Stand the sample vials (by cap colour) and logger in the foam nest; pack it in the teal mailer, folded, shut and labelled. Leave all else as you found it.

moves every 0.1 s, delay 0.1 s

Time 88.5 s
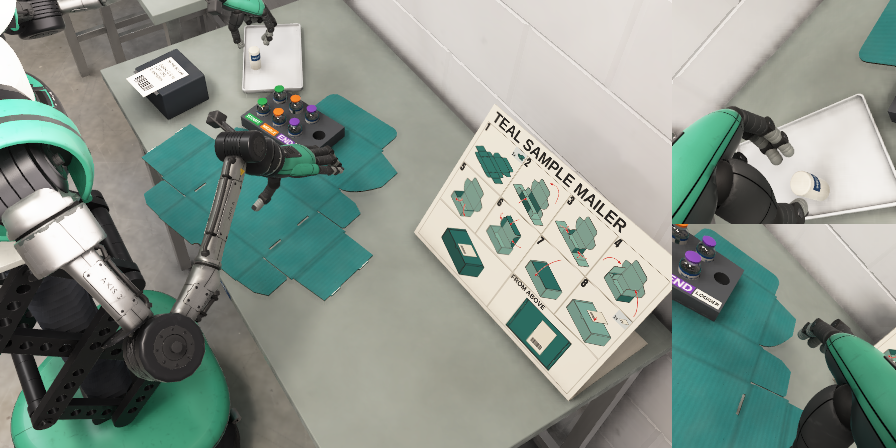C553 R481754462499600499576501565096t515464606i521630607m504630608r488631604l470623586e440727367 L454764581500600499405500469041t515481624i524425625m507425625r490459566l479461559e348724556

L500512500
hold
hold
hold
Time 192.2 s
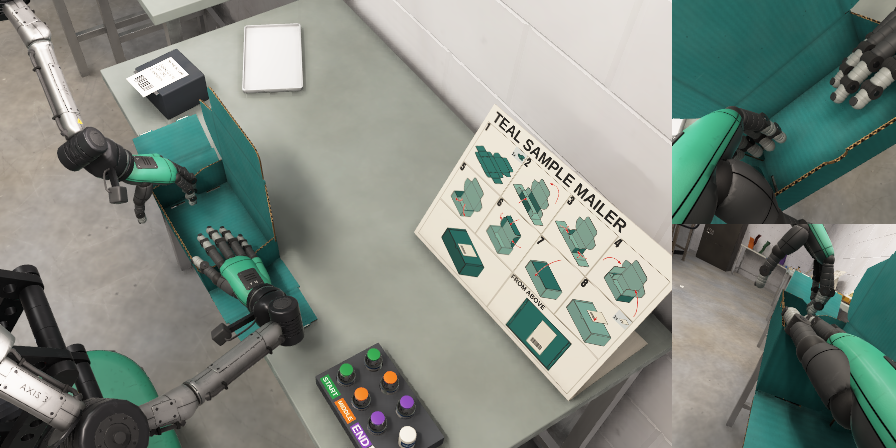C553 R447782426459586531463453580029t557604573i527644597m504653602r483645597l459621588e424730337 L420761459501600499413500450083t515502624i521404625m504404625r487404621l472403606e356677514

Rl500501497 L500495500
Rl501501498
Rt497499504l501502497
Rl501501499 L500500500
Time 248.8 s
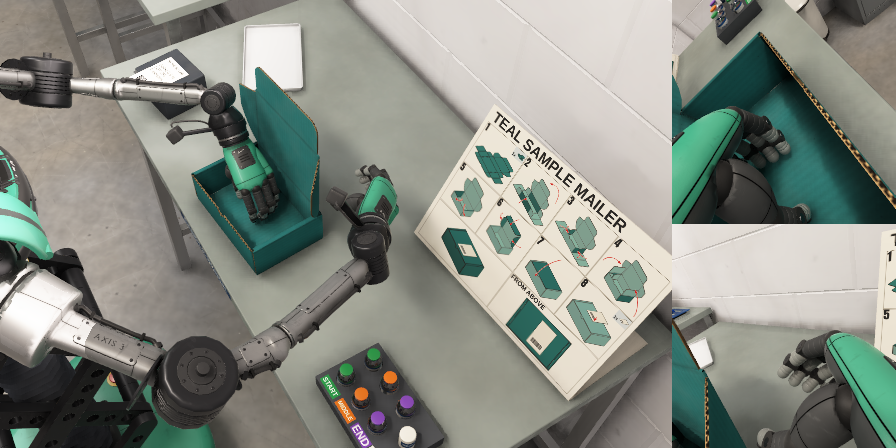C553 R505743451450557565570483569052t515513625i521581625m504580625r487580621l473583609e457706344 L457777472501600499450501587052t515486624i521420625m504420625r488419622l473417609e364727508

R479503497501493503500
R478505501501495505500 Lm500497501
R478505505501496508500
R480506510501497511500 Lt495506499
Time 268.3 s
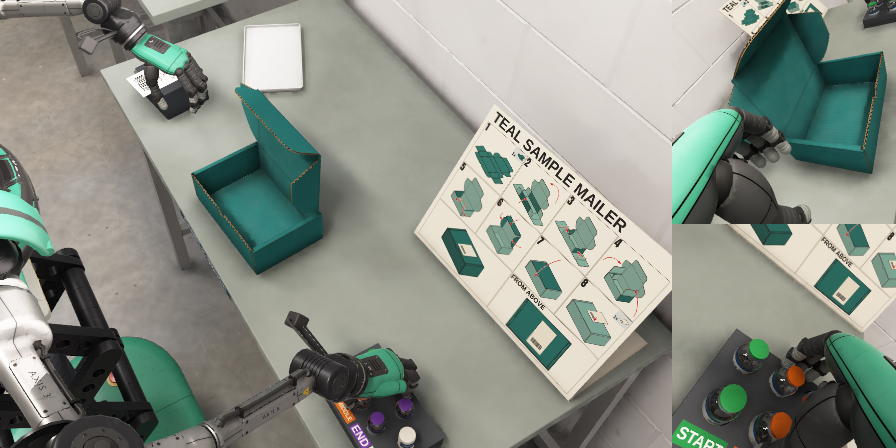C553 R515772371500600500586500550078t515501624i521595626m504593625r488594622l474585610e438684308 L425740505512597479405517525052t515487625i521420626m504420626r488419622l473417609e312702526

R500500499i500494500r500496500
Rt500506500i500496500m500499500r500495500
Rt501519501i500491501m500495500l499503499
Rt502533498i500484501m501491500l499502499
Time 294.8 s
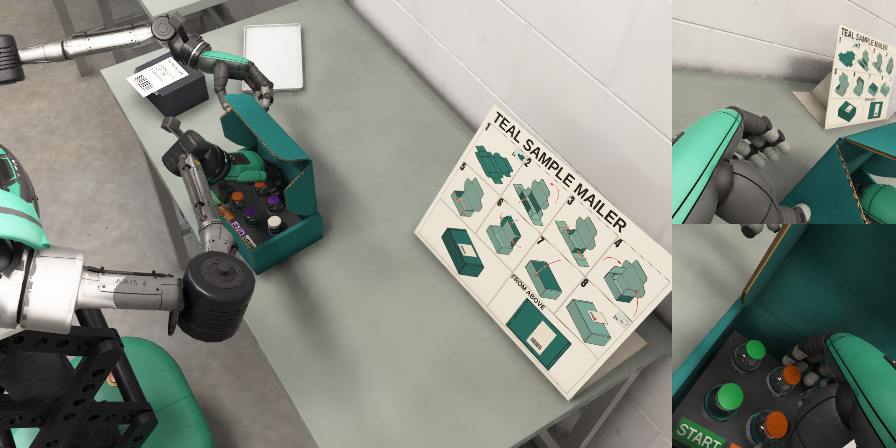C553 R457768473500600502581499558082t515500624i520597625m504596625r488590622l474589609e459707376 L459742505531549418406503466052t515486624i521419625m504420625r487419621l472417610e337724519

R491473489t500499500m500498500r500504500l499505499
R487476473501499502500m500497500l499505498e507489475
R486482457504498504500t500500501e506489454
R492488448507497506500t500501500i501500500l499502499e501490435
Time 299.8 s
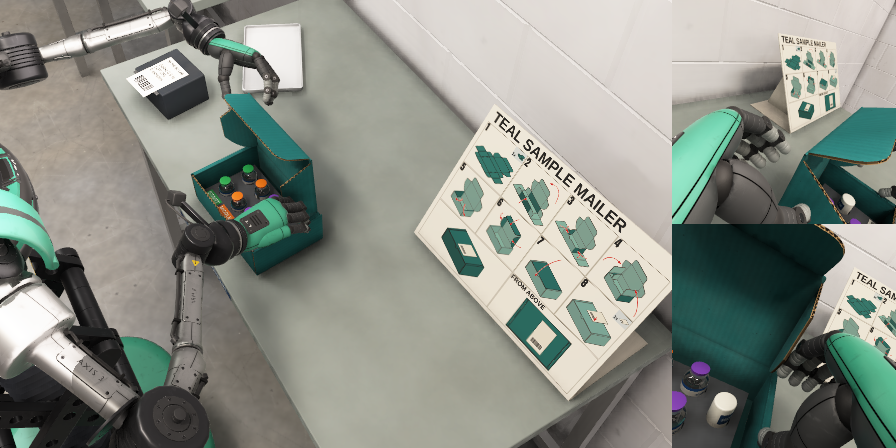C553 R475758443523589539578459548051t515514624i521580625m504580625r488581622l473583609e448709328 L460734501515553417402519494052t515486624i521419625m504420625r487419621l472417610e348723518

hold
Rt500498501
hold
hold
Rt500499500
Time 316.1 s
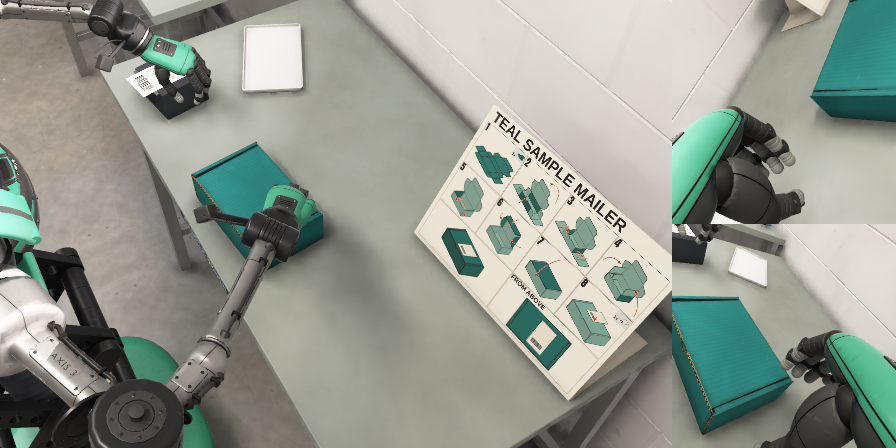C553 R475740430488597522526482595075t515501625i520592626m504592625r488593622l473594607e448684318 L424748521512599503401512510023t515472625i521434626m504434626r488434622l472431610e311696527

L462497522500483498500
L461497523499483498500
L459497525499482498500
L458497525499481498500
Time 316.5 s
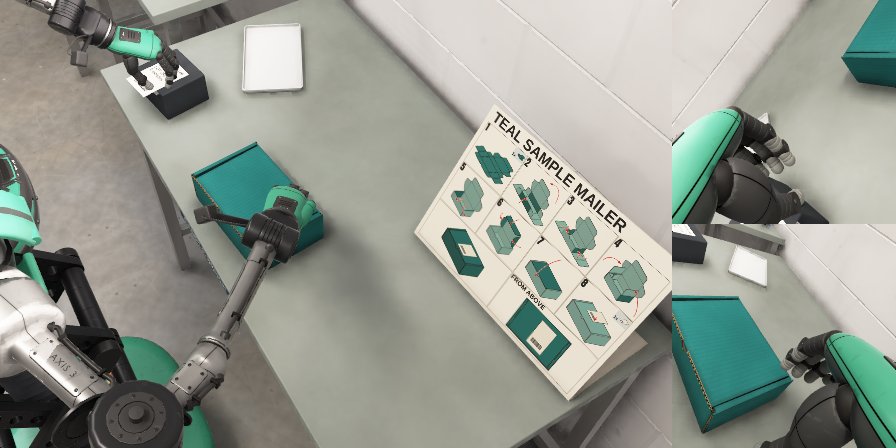C553 R476741429488597522526482595075t515501625i520592626m504592625r488593622l473594607e448684318 L408747531514599507402515485023t515473625i521434626m504434626r488434622l472431610e304661524

L458498525499481497500
L458498525499481497500
L459499524500481498500
L460499524500481499500
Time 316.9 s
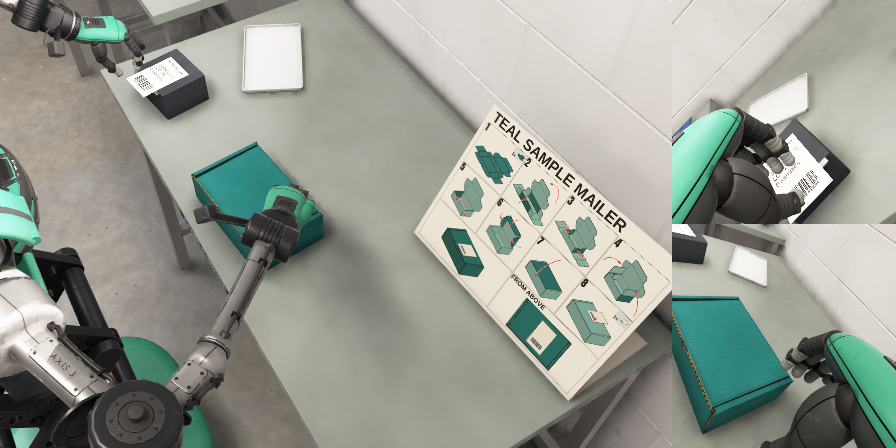C553 R475740429488597522526482595075t515501625i520592626m504592625r488593622l473594607e448684318 L391746542517598509411519459023t515473625i521434626m504434626r488434622l472431610e292655514

L462498522499483498500
L475499515500489499500
L490500506
L499501501500499500500
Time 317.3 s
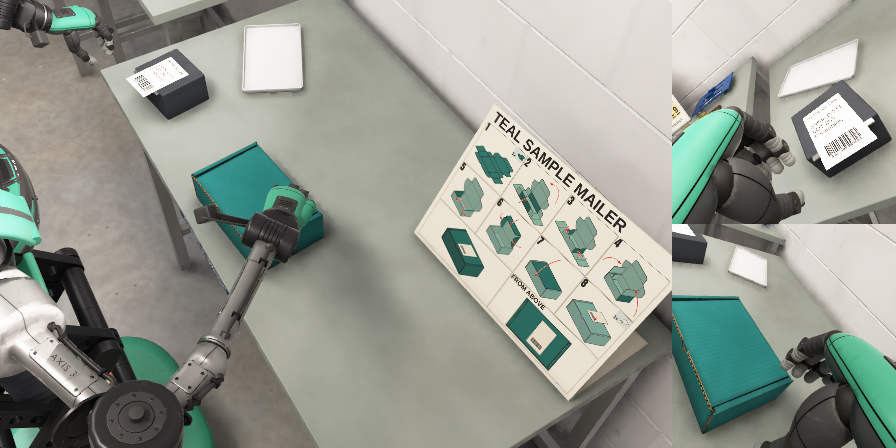C553 R475740429488597522526482595075t515501625i520592626m504592625r488593622l473594607e448684318 L376745551517598513423521440023t515473625i521434626m504434626r488434622l472431610e283655506

L501500500
hold
hold
hold
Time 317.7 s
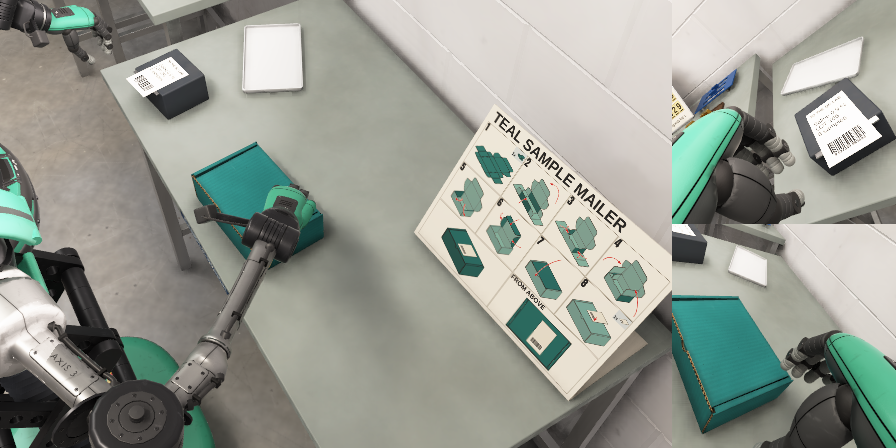C553 R476741429488597521526482595075t515501625i520592626m504592625r488593622l473594607e448684318 L376745551517598513423521439023t515473625i521434626m504434626r488434622l472431610e283655505

L501505494505500495500e488518494
L503510488509500490500e478538487
L505512485511500486500e474550481
L505512485511500486500
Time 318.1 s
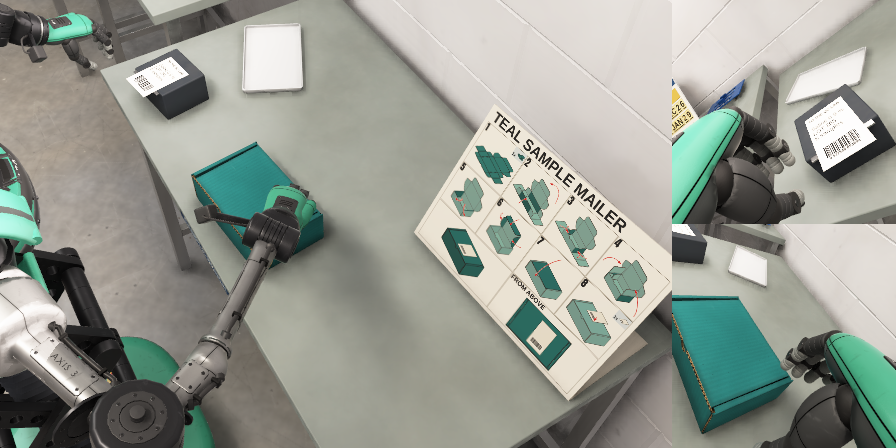C553 R476741429488597522526482595075t515501625i520592626m504592625r488593622l473594607e448684318 L377748548526594521426534442023t515473625i521434626m504434626r488434622l472432610e278663503

L506512484511500486500
R500500500e500500500 L507513484510500486500e487555470
Re500499500 L507515485510500487500e494546476
L506515487511499488500e507512511
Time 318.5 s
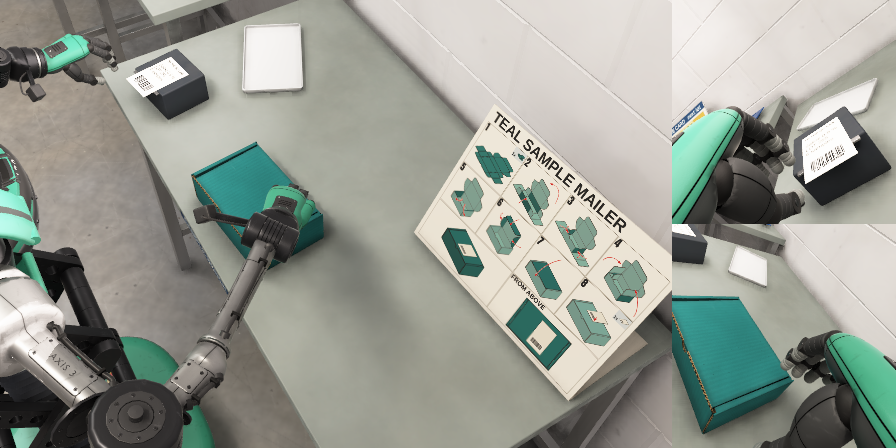C553 R475740429488597522526482595075t515501625i520592626m504592625r488593622l473594607e448684318 L380752543544582536436557448023t515473625i521434626m504434626r488434622l472432610e270686492

L505512489511500488500e527477555
L507511490510502488500e546470576
L510514496509501488500e561485573
L513518503509500490500e567503560
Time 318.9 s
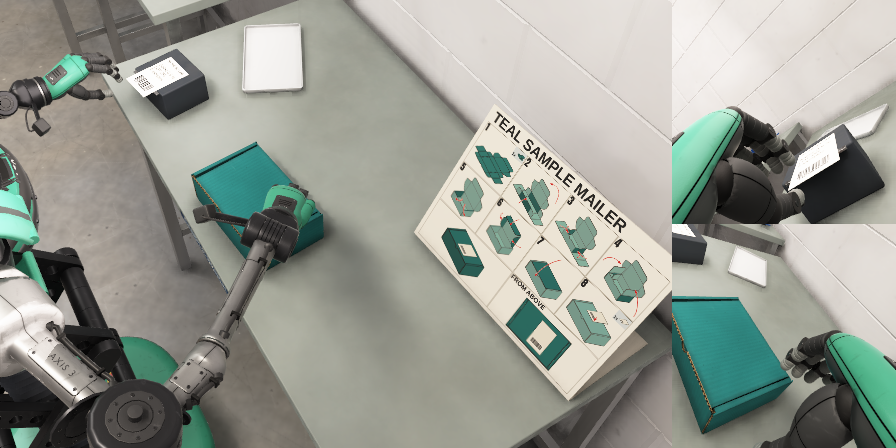C553 R475740429488597522526482595075t515501625i520592626m504592625r488593622l473594607e448683318 L383757539558566547448575459023t515473625i521434626m504434626r488434621l472432610e280683508

L515515508507500493500
L514511510504500496500
L512508510
L511504509
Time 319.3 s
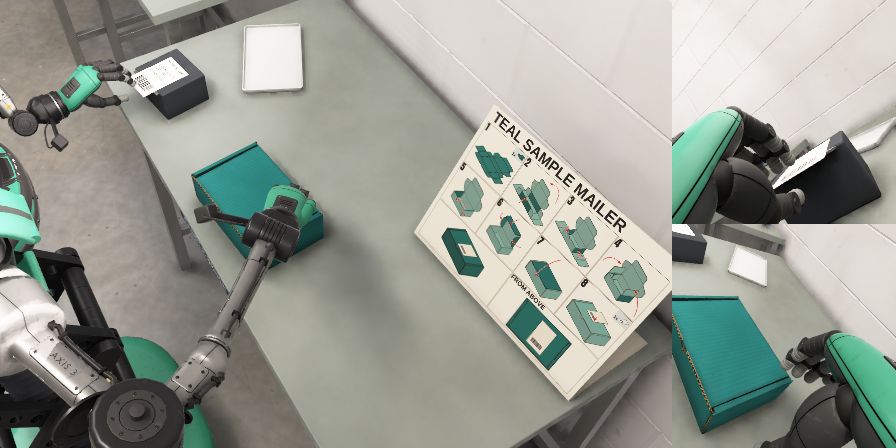C553 R476740429488597521526482595075t515501625i520592626m504592625r488593622l473594607e448683318 L389762542565556552456583465023t515473625i521434626m504434626r488434622l472432610e303685526

L510501509e505503501
L510500508e503503501
L506500505e503502501
Le501501500
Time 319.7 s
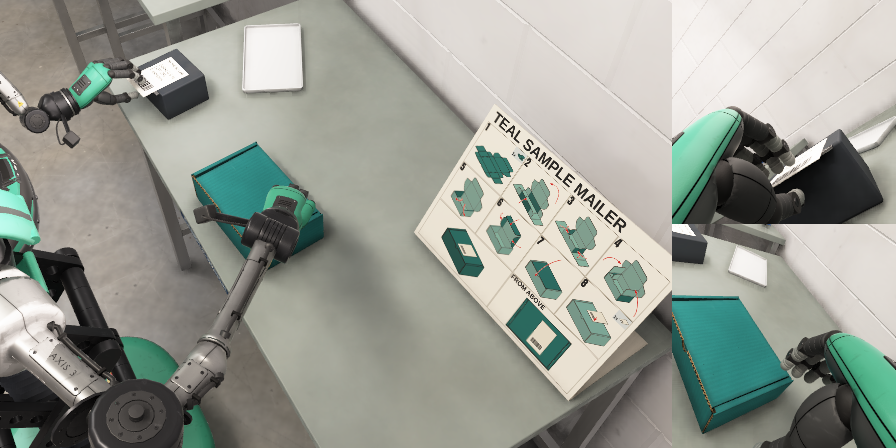C553 R475741429488597521526482595075t515501625i520592626m504592625r488593622l473594607e448684318 L394763545565556552456583465023t515473625i521434626m504434626r488434622l472432610e307686528

L500499501
hold
Lt500497500i500503500m500502500r500501500l500503500
Lt500494500i500506500m500506500r500505500l500506500
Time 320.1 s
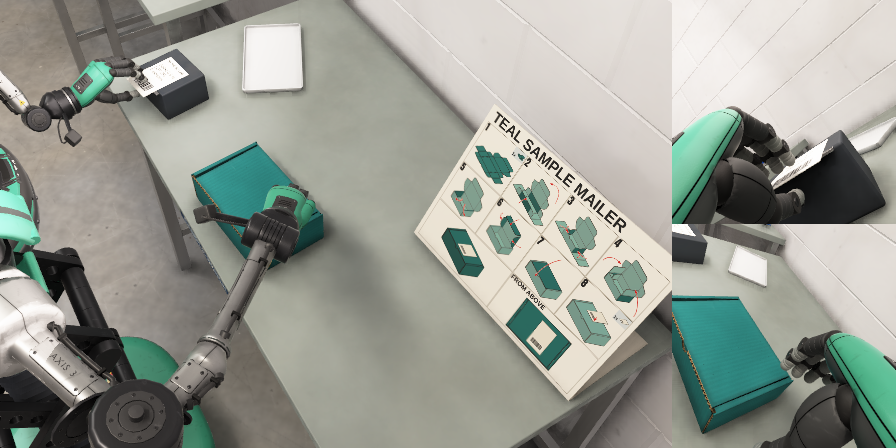C553 R475740429488597522526482595075t515501625i520592626m504592625r488593622l473594607e448684318 L394763546565556552456583465023t515472625i521434626m504434626r488434622l472432610e307686528

Lt500494500i500506500l500506500
Lt500494500i500506500m500506500r500505500l500506500
Lt500495500i500506500m500506500r500505500l500506500
Lt500495500i500507500m500506500r500505500l500506500
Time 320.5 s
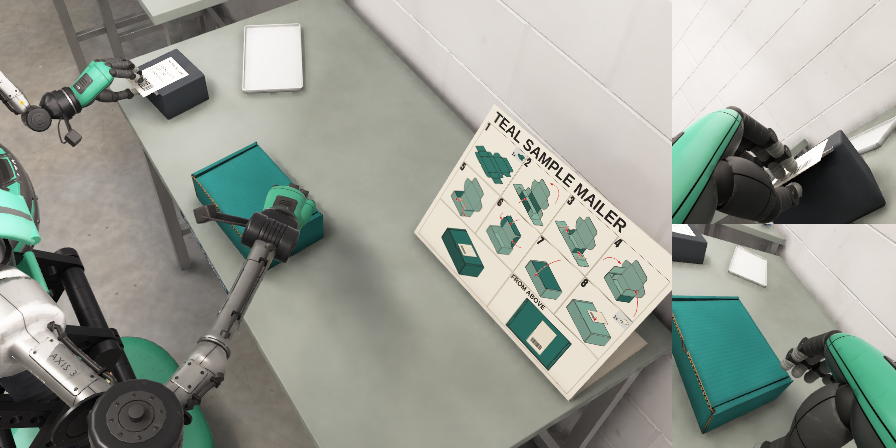C553 R475740429488597522526482595075t515501625i520592626m504592625r488593622l473594607e448684318 L394763546564556552456583465009t515465625i521442626m504441626r488440622l472439610e307686528

Lt500495499i500503499r500505500l500507499
Lt500494500i500501499m500501499r500505500
L500501500500500500500t500495498i500506498m500503498r500507500l500505500
Lt501491497i500509498m500506497r500507500l500504500
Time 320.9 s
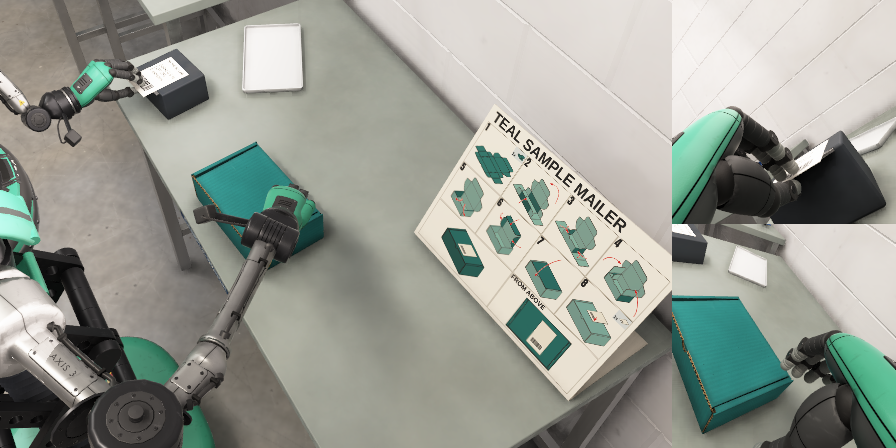C553 R475740429488597522526482595075t515501625i520592626m504592625r488593622l473594607e448684318 L394763546565556552456583465005t515463625i521444626m504443627r487446622l472447609e307686528

Lr500502499
Li499506498m500503499r501503499
Lt501491497i499506498
Lt501490497m500503499r500502499
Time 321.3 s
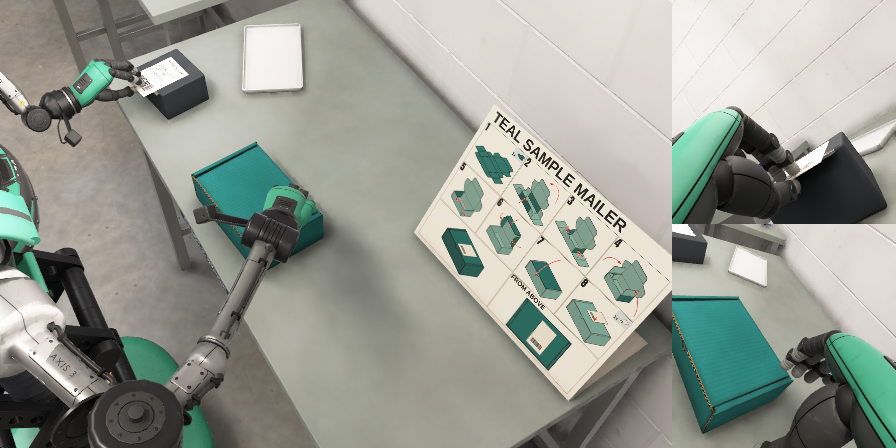C553 R475740429488597522526482595075t515501625i520592626m504592625r488593622l473594607e448684318 L394762546565555552457583466002t515462625i521446626m504445626r487448622l472450609e307686528

Lt501489497i500507498r500503499
Lt502488496i500508497m500504499
L498501499
L495499496t502486495i499509496m500505498r501504498
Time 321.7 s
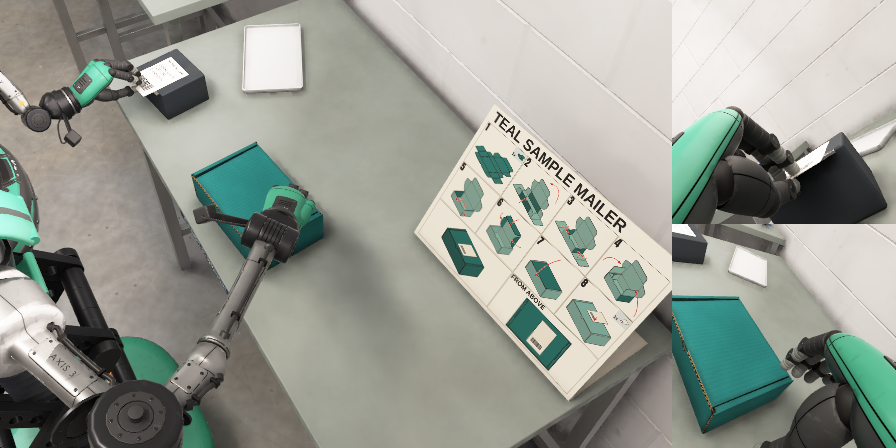C553 R475740429488597522526482595075t515501625i520592626m504592625r488593622l473594607e448684318 L394762546565555552457583466001t515461624i521446626m504445626r487448622l472450609e307686528

L492498493i499510496r501505498
L488497489t502487495i499512495m500505497r501506497
L483494485
L479489483t501486494i498513495m501505497e481492491
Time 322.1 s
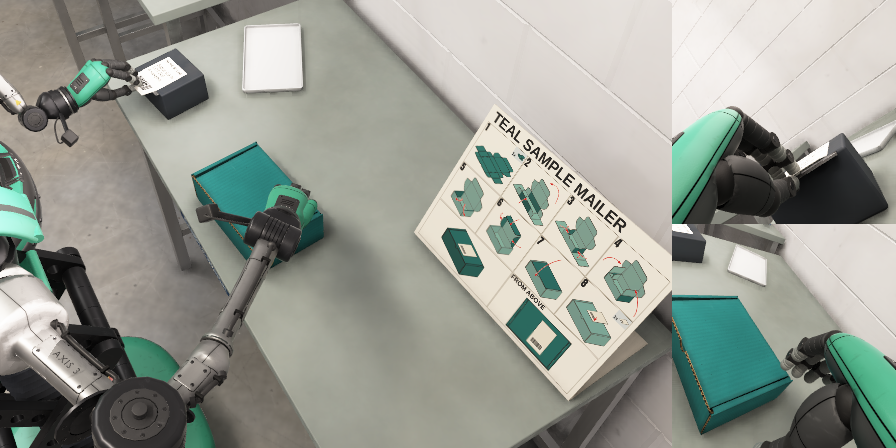C553 R476741430487597521526482595075t515501625i520592626m504592625r488593622l473594607e448684318 L391761544565556552456583466000t515459624i522447626m504446625r487449622l472450609e305686527

Re501498500 L481486485i498511496m501504499r500501500e483488491
L484484487e483486491
Re500501499 L486478488501500499500e482482489
L488467489503500497500
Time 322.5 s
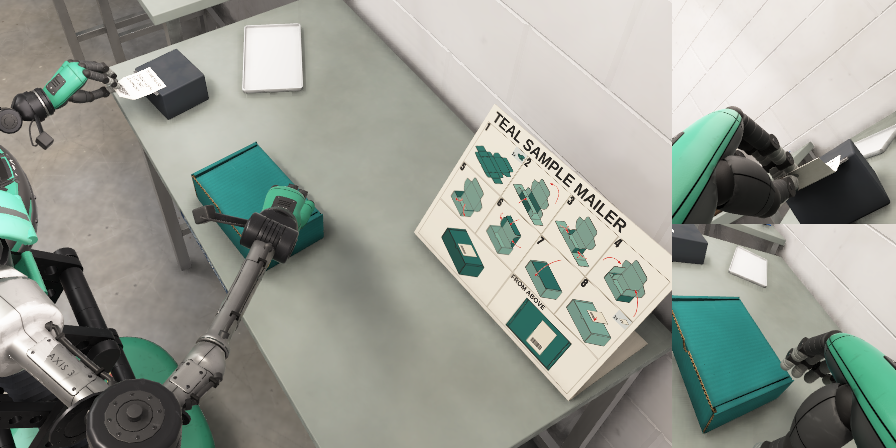C553 R475740429488597522526482595075t515501625i520592626m504592625r488593622l473594607e448683318 L383755537564556552456583465000t515458623i521449625m505447625r488452621l472450609e296681522

L488459489504501495500
L490453491505501493500
L493466495504500494500
L498486498
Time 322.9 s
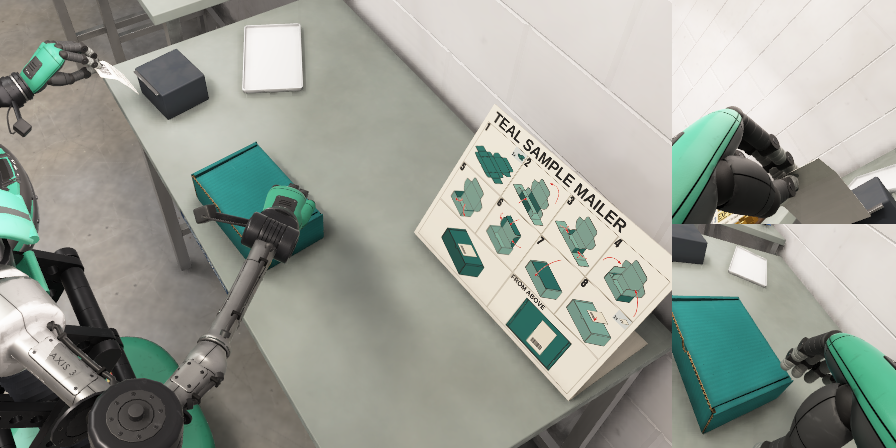C553 R475740429488597522526482595075t515501625i520592626m504592625r488593622l473594607e448683318 L378737533568548555462588470000t515458623i521449625m505447625r487452621l472450609e287670515

hold
hold
hold
hold
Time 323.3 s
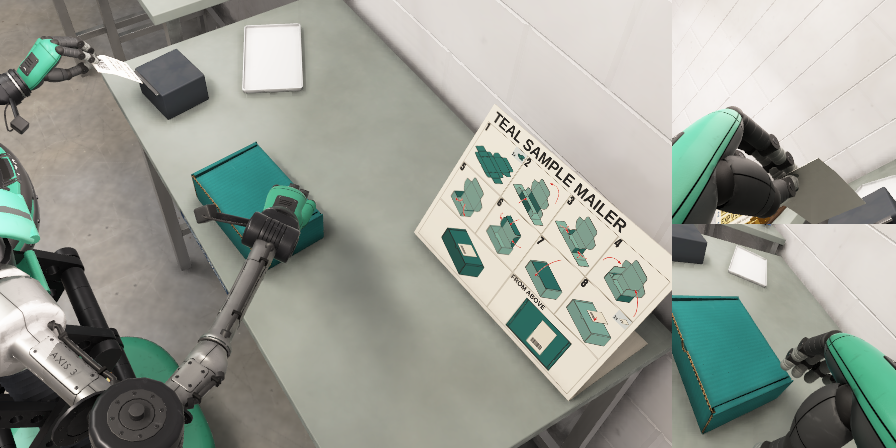C553 R476741430488597521526482595075t515501625i520592626m504592625r488593622l473594607e448683318 L378736533569547555464588471000t515458623i521449625m505447625r487452621l472450609e286669513

L517500485
L535500470
L544500463499501499500
L544500462
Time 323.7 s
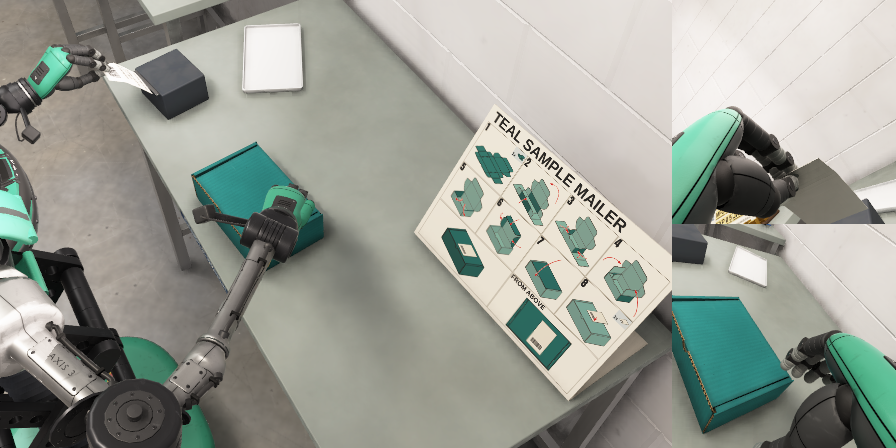C553 R475740429488597522526482595075t515501625i520592626m504592625r488593622l473594607e448683318 L387736525569547555464589470000t515458623i521449625m505447625r487452621l472450609e290674518

L543500462
L542500462
L542500463499500499500e560539516
L542500463e564537510
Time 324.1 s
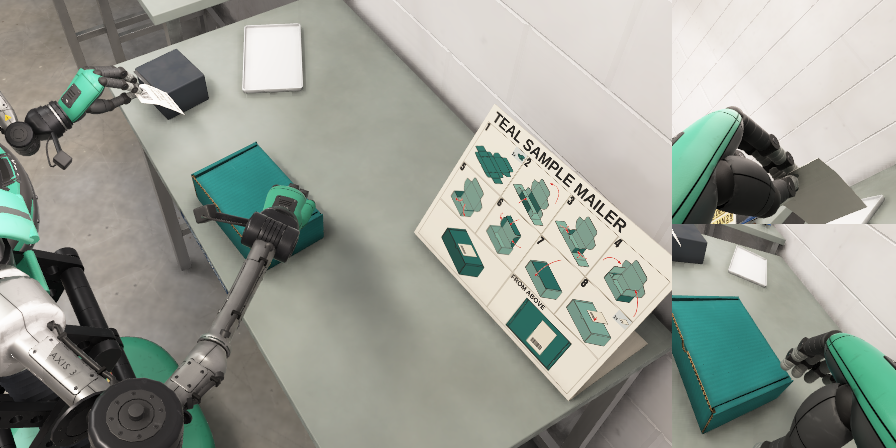C553 R475740429488597521526482595075t515501625i520592626m504592625r488593622l473594607e448683318 L406736508570547555465588470000t515458623i521449625m505447625r487452621l472450609e309690528

L543500463
L543500462500501500500t503487495r500501500e554538492
L543500462e546539484
L542500461499501499500e538541476
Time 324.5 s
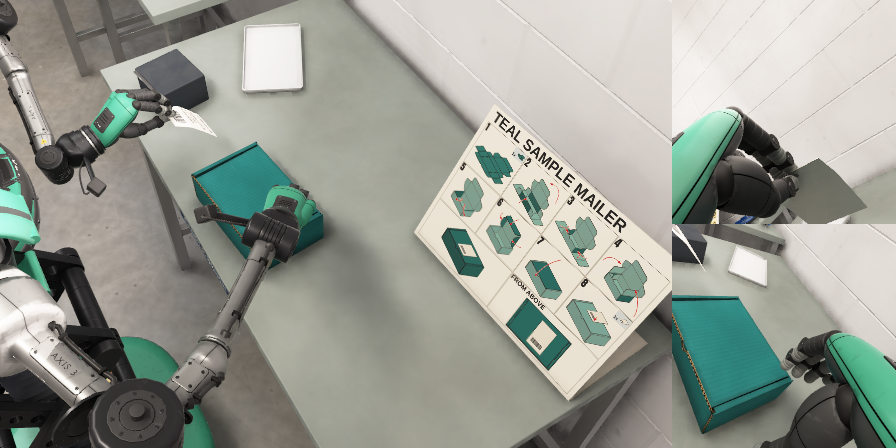C553 R476740429488597521526482595075t515501625i520592626m504592625r488593622l473594607e448683318 L424736492570547554465588469000t515458623i521449625m505447625r487452621l472450609e335706529

L542500462e534540471
L542500462499501499500e532538467
L542501463
L542500463499501499500
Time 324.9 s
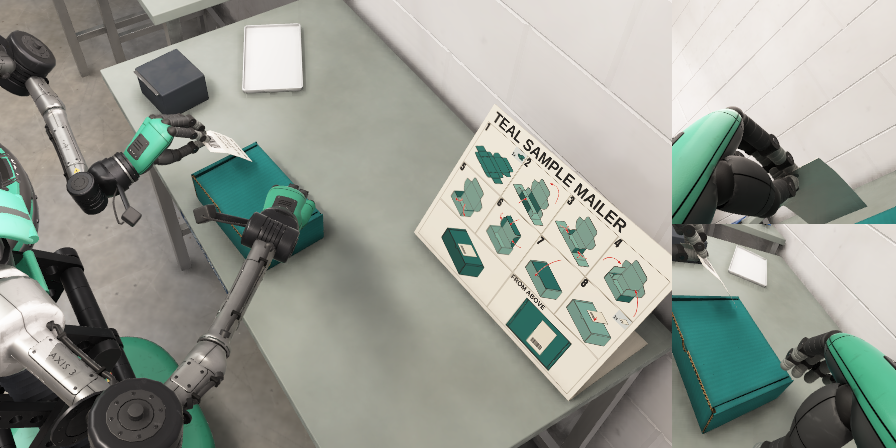C553 R475741429488597521526482595075t515501625i520592626m504592625r488593622l473594607e448683318 L442736476570547553466588467000t515458623i521449625m505447625r487453621l472450609e351723517

L542500463
L539501465e537509466
L525500478
L509499492
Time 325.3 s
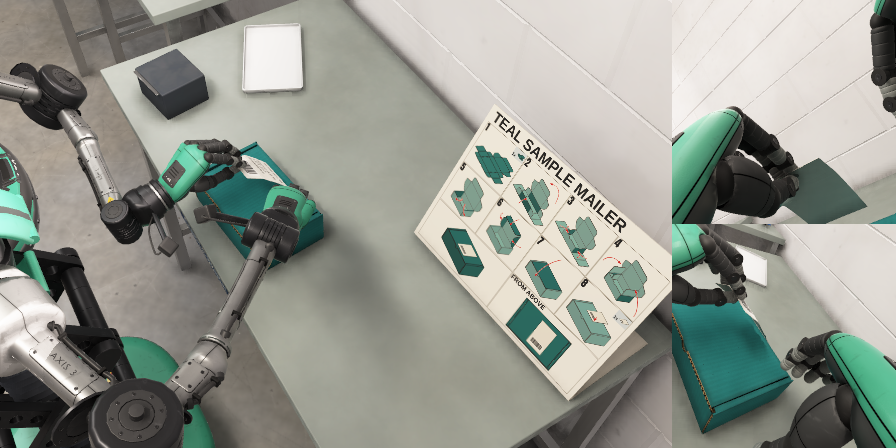C553 R476740429488597521526482595075t515501625i520592626m504592625r488593622l473594607e448683318 L458736461571547553466588467000t515458623i521449625m505447625r487453621l472450609e368731501

hold
hold
hold
hold
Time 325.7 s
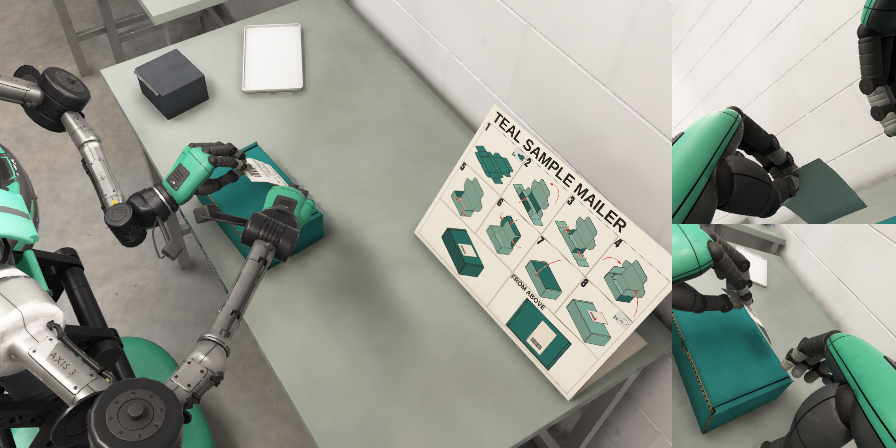C553 R475740430488597521526482595075t515501625i520592626m504592625r488593622l473594607e448683318 L459736460571547553466588467000t515458623i521449625m505447625r487453621l472450609e370731499

L501501500
hold
hold
hold
L502509502
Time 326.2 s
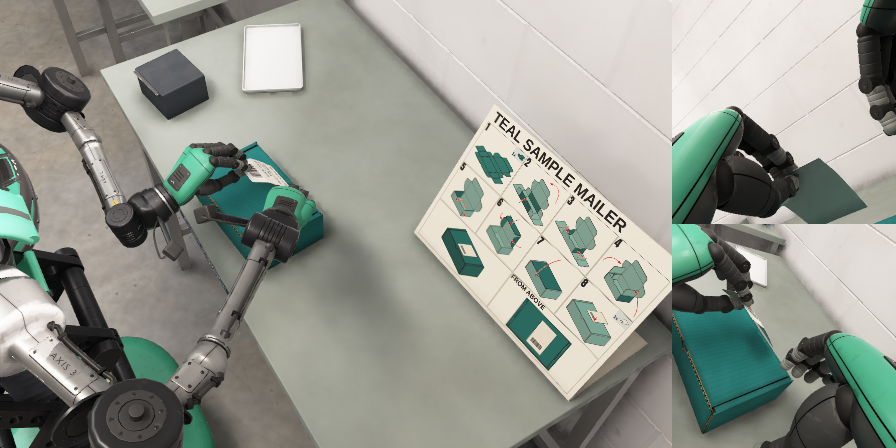C553 R475740429488597522526482595075t515501625i520592626m504592625r488593622l473594607e448683318 L459736460571547552466588467000t515458623i521449625m505447625r487453621l472450609e370731499

L504517504
L503518503
L501515501
L498512499
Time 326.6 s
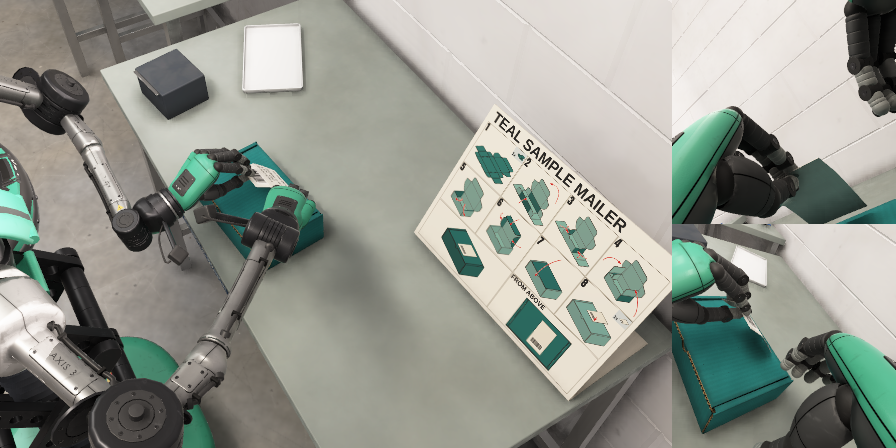C553 R476740429488597522526482595075t515501625i520592626m504592625r488593622l473594607e448683318 L461742461571547553466588467000t515458623i521449625m505447625r487453621l472450609e369732499

L496511497499500500500
L494511496499500501500
L493511495499500501500
L493511495499500502500e499502498
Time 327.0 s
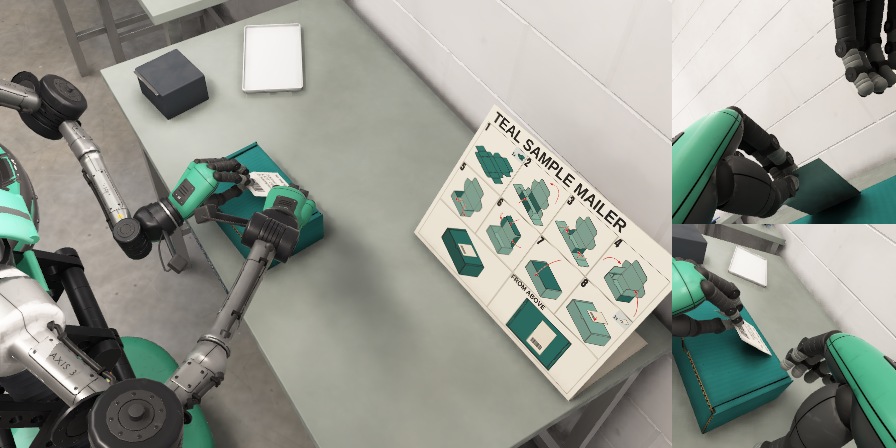C553 R475740429488597522526482595075t515501625i520592626m504592625r488593622l473594607e448683318 L459747460571548552466588466000t515458623i521449625m505447625r487453621l472450609e367734497

L494512495499500502500
L494512495498500502500m500505498r500501500
L494512495498500502500
L495511496499500502500
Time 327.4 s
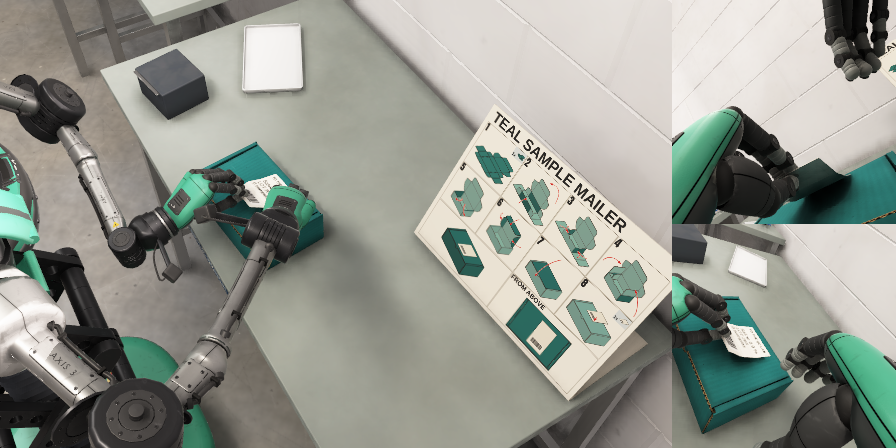C553 R476740429488597522526482595075t515501625i520592626m504592625r488593622l473594607e448683318 L456752458570550551464586465000t515458623i521449625m505447625r487453621l472450609e366735496

L495512497499500502500
L496512498498500502500
L496511498498500502500r501502499
L498507499
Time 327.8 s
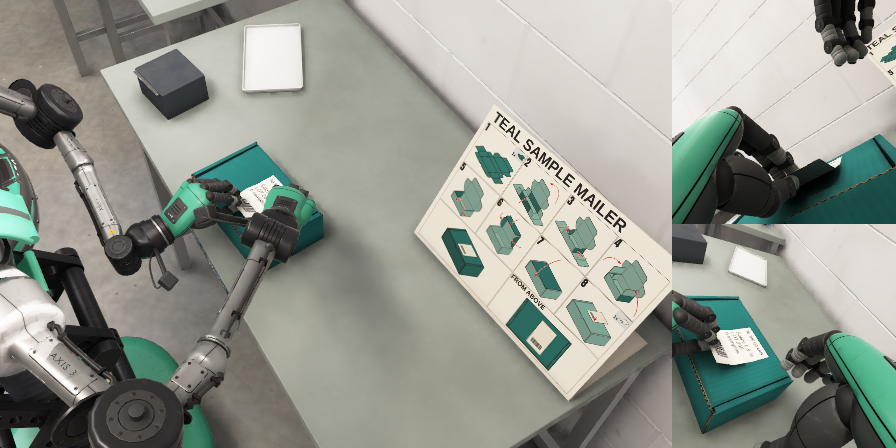C553 R475740429488597522526482595075t515501625i520592626m504592625r488593622l473594607e448683318 L454757456568553550461585463000t515459623i521449625m504447626r487452622l472450609e365737494

hold
hold
R500503510498493499500t500502500i501498500m500497500r500498500l500492502
R500506520496487498500t500508500i501492500m500492500r500493500l500490502
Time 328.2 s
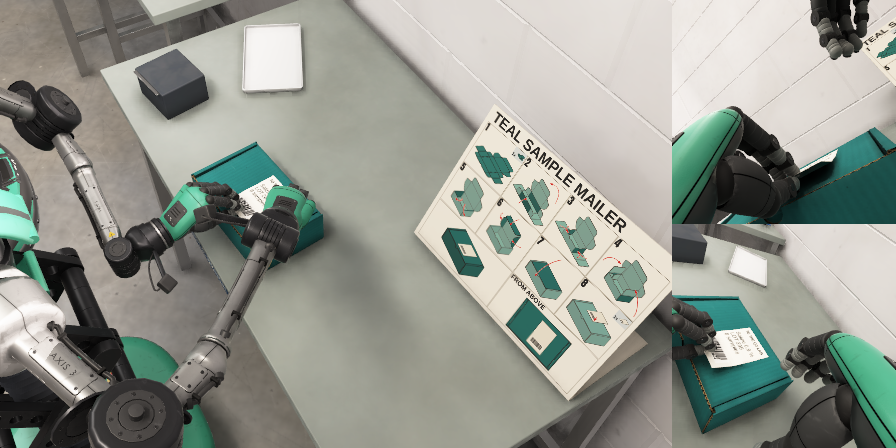C553 R475740429488597522526482595075t515501625i520592626m504592625r488593622l473594607e448683318 L454759456568554550461584462000t515460624i521449625m504447625r488452622l472450609e364737494

R501508526495484498500t500511500i500489500m500489500r500489500l500492501
R501508526495484498500t500505500i500498500m500499500r500494500l500499500 Lt502486495m500503498r501505497
R500507525495484497500t501517498i500492499m500496499r500495500l500499500
R500507524495484497500t500502500i500497500m500497500
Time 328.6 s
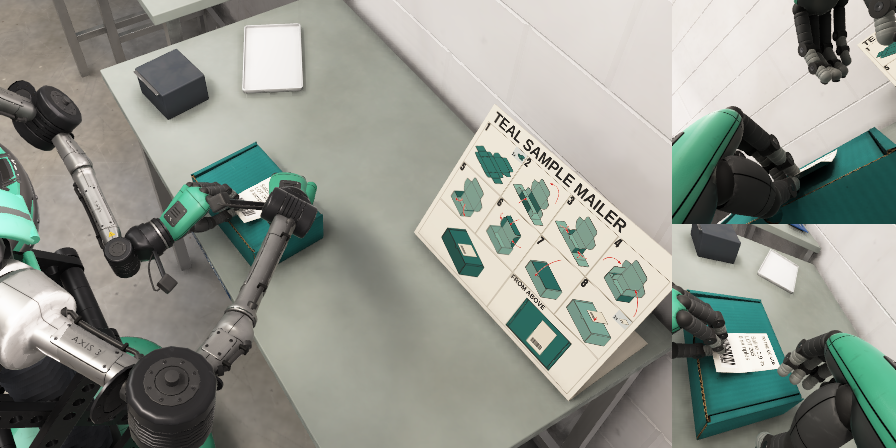C553 R476744439486598512504488599058t515510625i521583626m504583625r488583622l473584609e457686331 L454759456568554550460584462000t515460624i521449625m504448625r488452622l472450609e364737494

R500507524495484498500t500507500i500494500m500495500
R500508525495484498500t500495500i500501500m500499500
R500507525495484497500t500497500
R500507525496484497500
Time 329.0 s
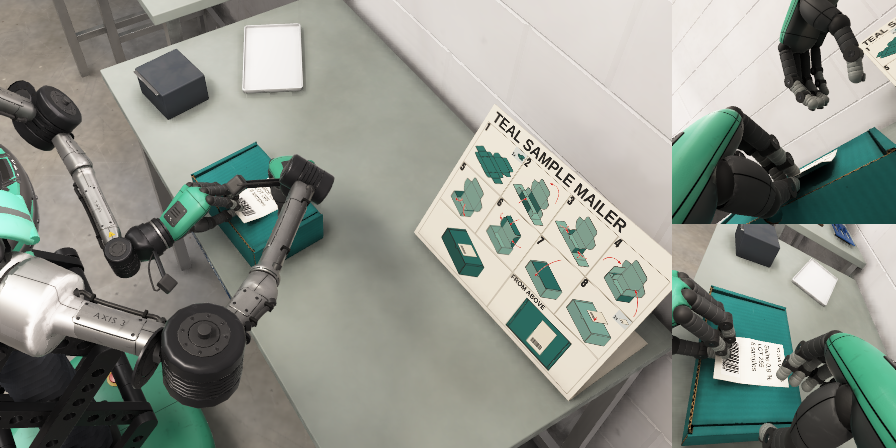C553 R476747448488599501480496598047t515517624i521578625m504580625r488581622l473583609e463689347 L454759456568554550460584462000t515460624i521449625m504448625r488452621l472450609e364737494

R499507525496484497500
R499508524495485498500t500499500
R500509520496487498500 Lt501485495i499508497m500502500
R500510514497491498500
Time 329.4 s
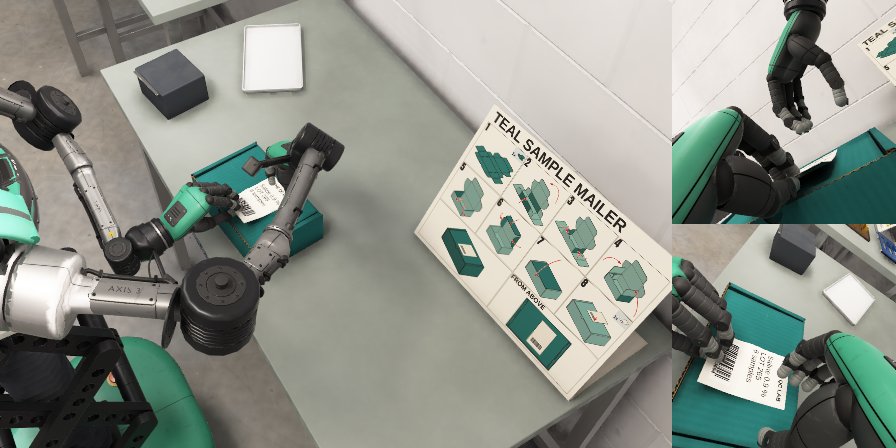C553 R476751459492599492457504590051t515514624i521580625m504580625r488581622l473583609e465691365 L454759456568554550460584462000t515460624i521449625m504448625r488452621l472450609e364737494

R499512507499495499500
R500514502
R500515500
R500514500
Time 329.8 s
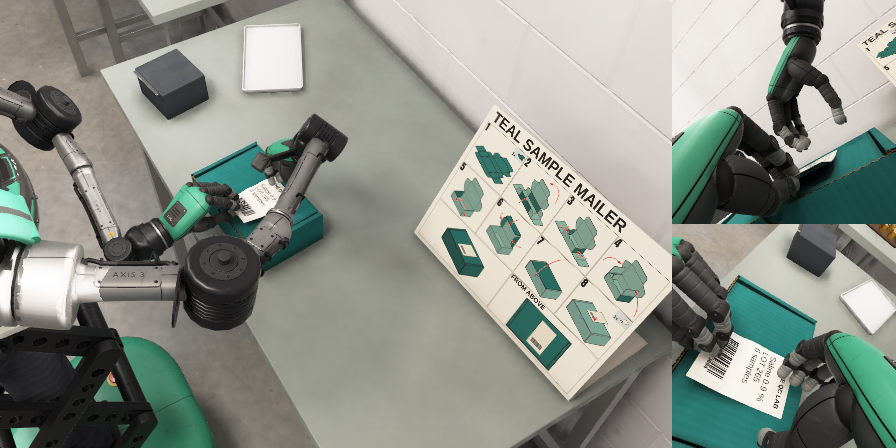C553 R476756462494599489449506586052t515513624i521580625m504580625r488581622l473583609e464693372 L454759456568554550460584462000t515460624i520449625m504447626r488452621l472450609e364737494

R500514501e499502503
R500513501
R500508500
hold
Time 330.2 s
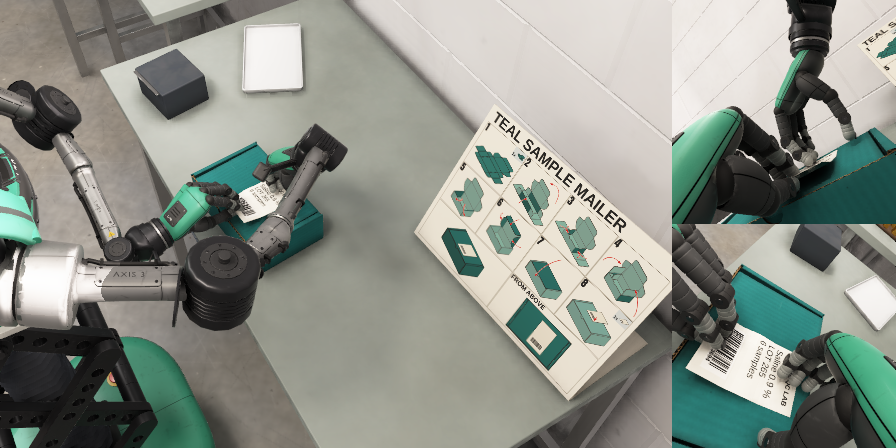C553 R476761463494599490449506586051t515513624i521580625m504579624r488581622l473583609e463695373 L454759456568554550461584462000t515460624i520449625m504447626r488452621l472450609e364737494

Rm500502502r500501500
Rm500503502
Rm499503503 Lt501489496i500506498m500502499
Rm499504503 L500499501500500500500t500496499i500502499m500501500r500501499
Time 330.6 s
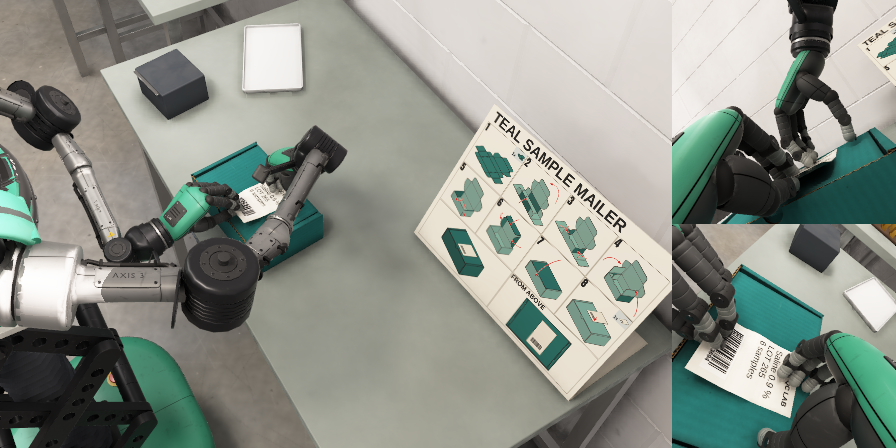C553 R476761463494599491449505586051t515513624i521580625m505578624r488581622l473583609e463695373 L454759456568554550461584462000t515460624i520449625m504447626r488452621l472450609e364737494

L501498501t500501500i500499500m500499500r500499500l500499500
Rm499505503 L501497501t500501500m500498500r500498500l500498500
L501496501t500502500i500498500m500498500r500498500l500497500
Rm499506503 L501496501t500502500i500497500m500497500r500497500l500497500
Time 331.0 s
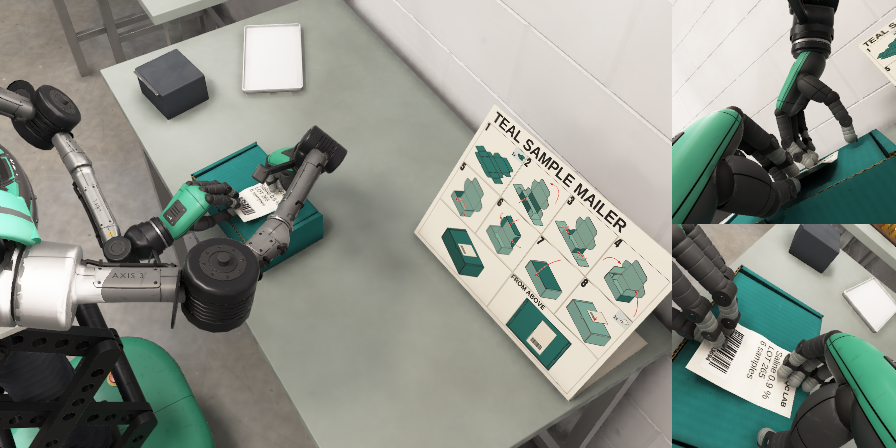C553 R476761463494599491449505586051t515513624i521580625m504578624r488581622l473583609e463695373 L454758456568554550461584463000t515462625i520448626m504446626r488451621l472449609e364737494

L501496501t500506500i500493500m500494500r500493500l500494500
Rm499507503 L501496501t499513500i500488500m500489500r500487501l499487500
L501496500t499518499i500486500m500487500r500483501l499486500
Rm499508503 L501496499t499516498r500488500
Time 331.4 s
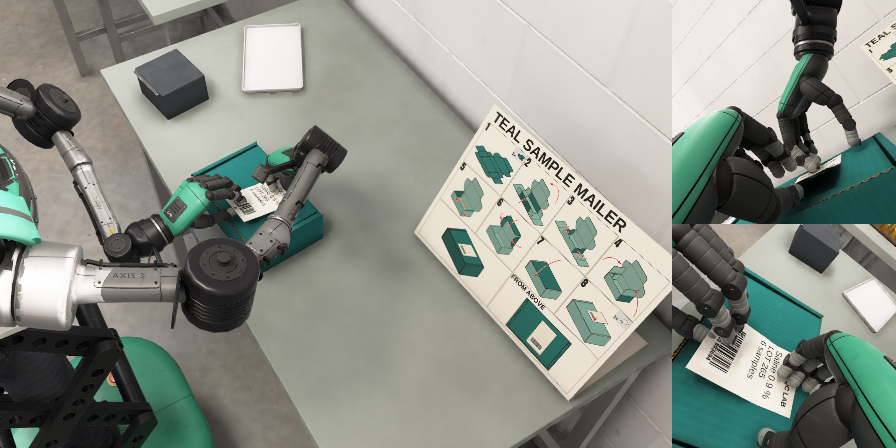C553 R476761463494599491449505586051t515513624i521580625m504578625r488581622l473583609e463695373 L454756457568554550461584462018t516471625i520438625m504437626r487440622l472439609e365737495

Rm498508503 L500496498t499512498r500492500l501492500
Rm498509503 L496495496t499509499r500497500
L492494493499500501500l501496500
Rm498509503 L490494492499500502500
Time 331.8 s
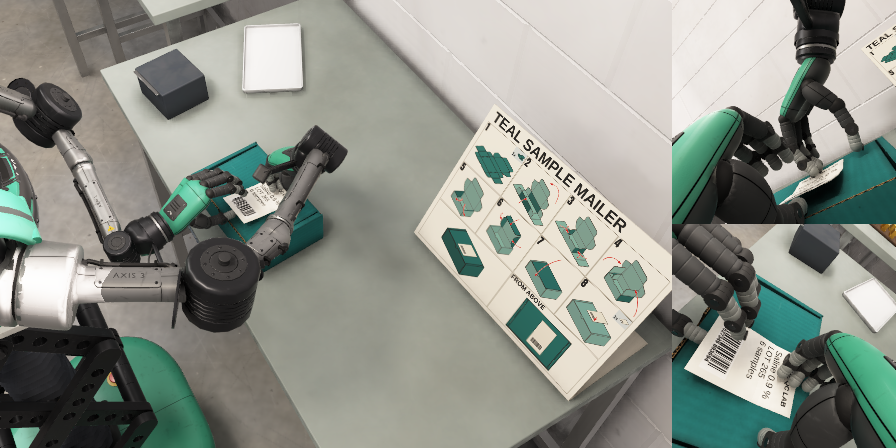C553 R476761463494599491449505586051t515513624i521580625m504579625r488581622l473583609e463695373 L454755456568554550461584463037t515482623i521431625m504430626r487430622l472429609e365736495

Rm499509503 L492495494499500502500t500502501
R501508499 L492496494t500494502e493505497
Rm499509502 L491495496499500501500t501491501e489507497
Rm499510502 L486492508e478506505
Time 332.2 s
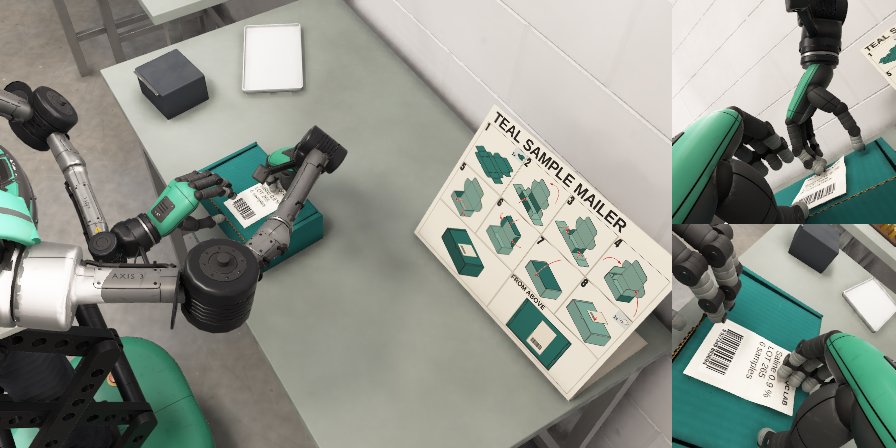C553 R476761463494599491449504586051t515513624i521580625m504579625r488581622l473583609e463695373 L449753453567556549459582461037t515482624i521431625m504430626r487430622l473427609e363738494

L482489523e471500517
L478487536e468491530
Rm499509503 L478487543499500501500e469483537
L485489547497501505500e471477537
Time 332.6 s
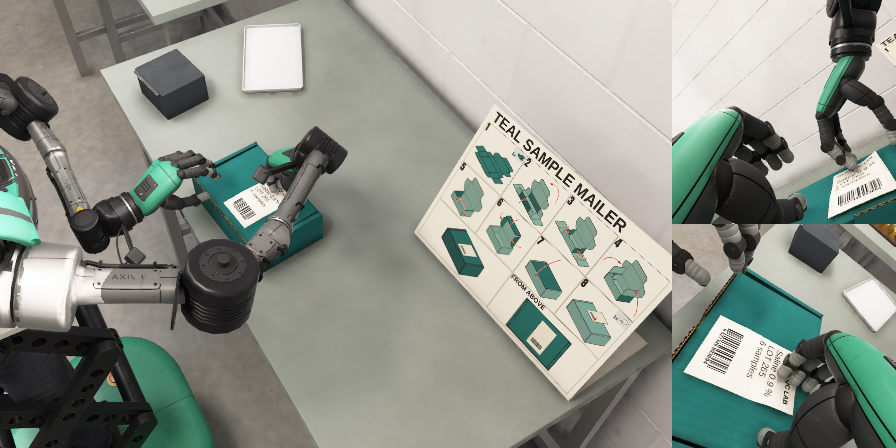C553 R476761463494599491449504586052t515513624i521580625m504580625r488581622l473583609e463695373 L441748464566557548458582461032t515477624i521431625m504430626r487430622l473427609e352738501

L495491547496501509500e474473534
L503494547494501512500e479470531
Rm499510503 L508495548492502514500
L510496548491502516500
